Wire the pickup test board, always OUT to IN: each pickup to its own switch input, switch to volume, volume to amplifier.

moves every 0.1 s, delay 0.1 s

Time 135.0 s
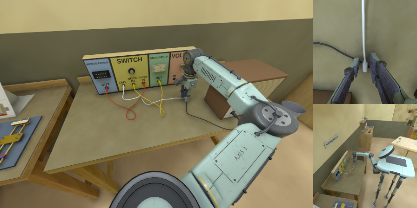C545 R546613380504600501467500594023e575564296 E498545

hold
hold
hold
hold
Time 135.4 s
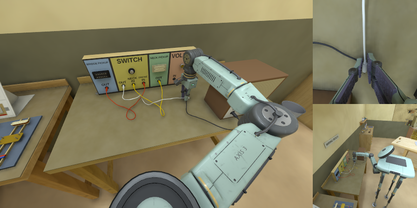C545 R546613380504600501467500594010e575564296 E498545

hold
hold
hold
R500495500
R500488500500498500500
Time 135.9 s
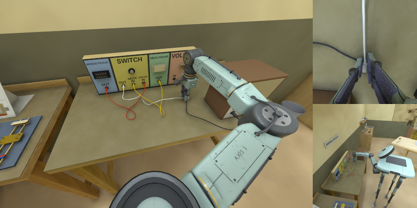C545 R546613380504600501467500595010e575564296 E498545

R500477500501492500500
R500469501502486499500
R499470504508482496500
R497477508515480494500e508490483
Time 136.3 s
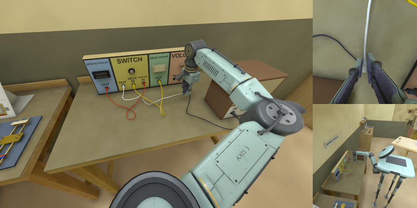C545 R546603381505600505454498589010e575560295 E498545

R497483509518480492500
R497486510519481490500
R496489511518480489500
R495490513516479488500
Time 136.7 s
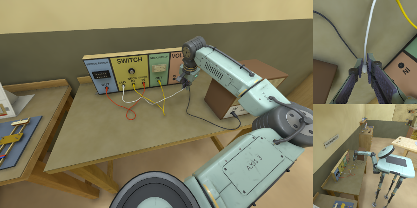C545 R544596385512594533429485569010e579558288 E498545

R494492515512477487500e504500492
R493495517507476487500e500498499
R492500518499474489500e495498509
R492505517493474492500
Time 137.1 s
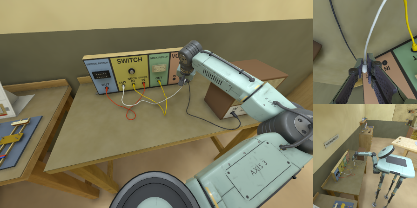C545 R541593392513586550406494534010e580558286 E498545

R492509515489474496500
R493512513487475500500
R493514513487476502500
R494515514489477502500
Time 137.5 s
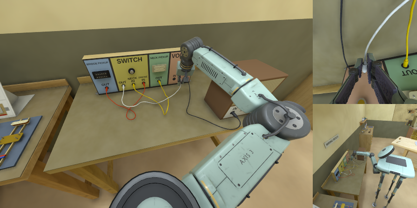C545 R538597398500592538400499502010e576560293 E498545

R494515517492482499500e483505525
R495513518495488497500e482501524
R496509516497492497500e485500518
R497507511499495498500
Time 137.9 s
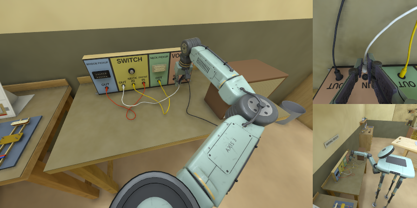C545 R536603405493596526403499477010e568563306 E498545

R499504506500498499500
hold
hold
hold
hold
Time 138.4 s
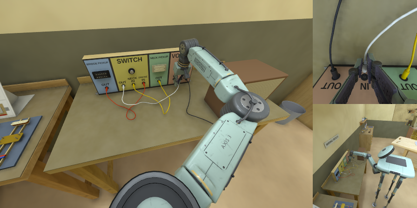C545 R535604407494596526403500475010e566564307 E498545

R499500501502499501500
R499500503504498501500
R499501505504499501500
R499501506504499501500
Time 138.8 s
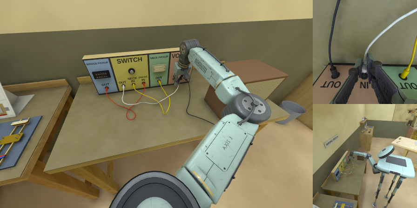C545 R535604408492595529403500474010e567565306 E498545

R499501506
R499500505
hold
hold
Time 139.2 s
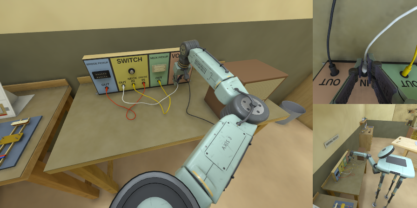C545 R535605410491595531404500473010e567566307 E498545

hold
hold
R499499503
R498498505
R498499508
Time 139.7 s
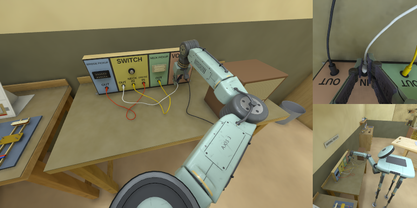C545 R534604411491595531404500473010e566566308 E498545

R497499509
R497499509
R497499510
R497500508
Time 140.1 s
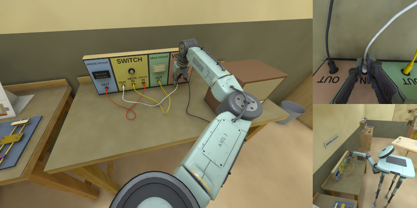C545 R534604413492595530404500473010e564566310 E498545

R497499507
hold
hold
hold
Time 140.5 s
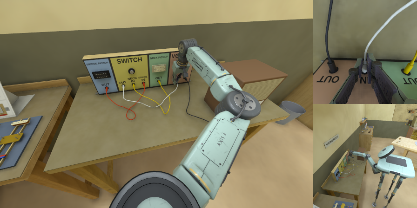C545 R534604413492595529404500473010e564566311 E498545

hold
R498500505
R499500503
R499500501
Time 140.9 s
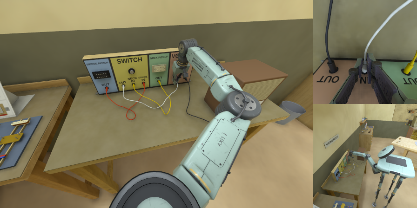C545 R534605413492595530404500473010e564566310 E498545

R500500500
hold
hold
R499499500500500500515
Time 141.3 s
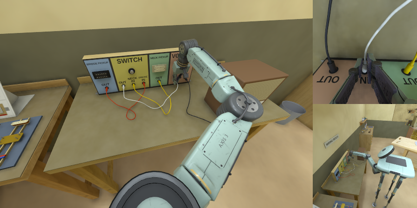C545 R534605413492595531404500473010e565566309 E498545

hold
R500500499
hold
hold
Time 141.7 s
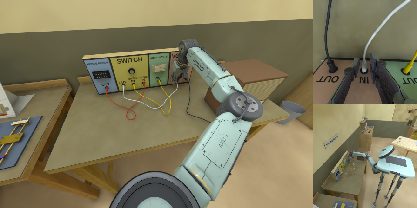C545 R534604412492595531404500473025e565566309 E498545

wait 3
R500495499500500500525
R501490496e502492496
R503483488e507488489
R505478480501500500500
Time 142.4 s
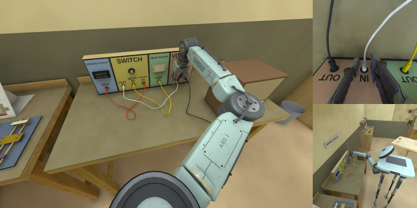C545 R534603412492595531404500473029e565565308 E498545

R507475471503500497500
R509473464505501494500
R511474460508502491500e523482460
R511476460509502489500e521481457
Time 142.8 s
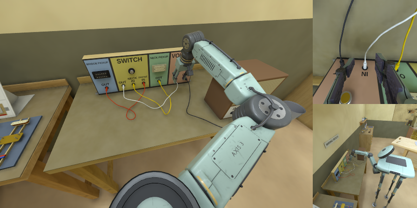C545 R537592400496593536404506474050e573559298 E498545

R510479464509502489500e516482460
R507484471508502490500
R505489480505502493500
R503493487503501496500
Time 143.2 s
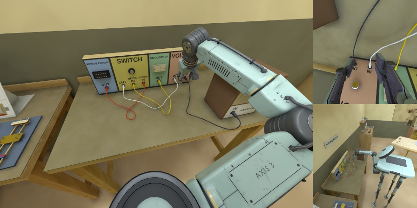C545 R541583385512587548405524480050e580552281 E498545

R502497494
hold
hold
hold
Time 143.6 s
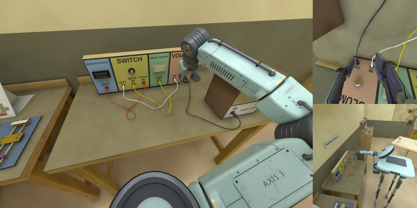C545 R542581381515585551406528481050e581551277 E498545

hold
hold
hold
hold
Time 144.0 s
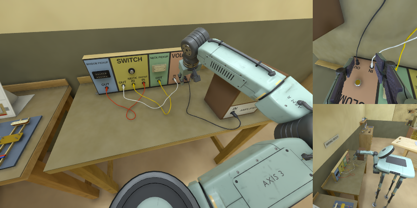C545 R542581381515585550406528481050e581551277 E498545

hold
hold
hold
hold
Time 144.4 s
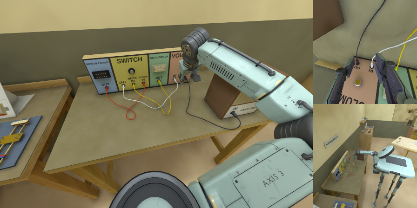C545 R542581381515585550406528481050e581551277 E498545

done
